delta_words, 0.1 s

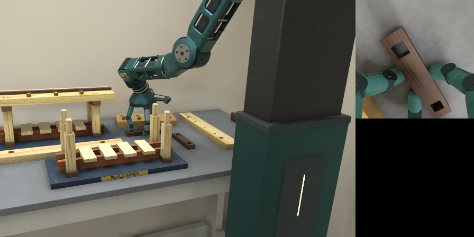R -115 408 1212, 0 100 0, -57 0 -82, 32, tips 0 -22 151, 25 14 153, -19 11 151. Base. Camera 425, 1 28 96, 100 -5 0

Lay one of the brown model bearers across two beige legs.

R up 2 close 15t500504498i486492494m507499497 B500500500
